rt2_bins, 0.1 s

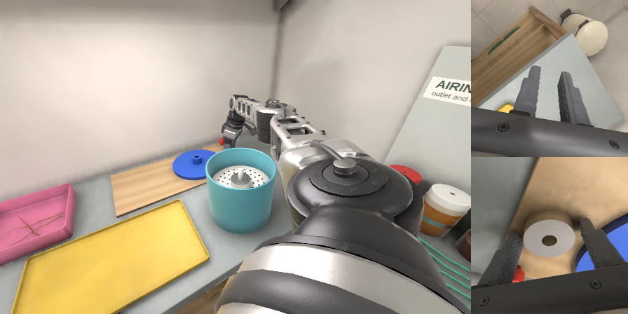R 436 -678 885, 21 4 -98, -18 98 0, 68. L 410 273 1087, 24 5 -97, 95 19 24, 22. Base. Head -62 33. Camera 82 -78 1311, 40 -74 -55, -88 -47 0

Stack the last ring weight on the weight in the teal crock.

0 128 128 128 128 128 126 190 128 128 128 128 128 128 204 128 128 128 128 128
